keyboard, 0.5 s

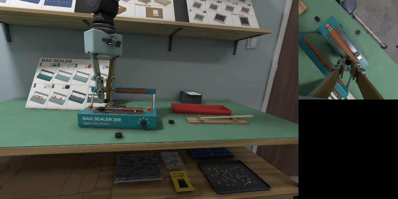R -178 123 569, -1 100 0, -71 0 -70, 22. Base. Camera 237, 1 23 97, 100 -4 0

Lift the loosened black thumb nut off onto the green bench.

> a1 r19 s46 e38 x6
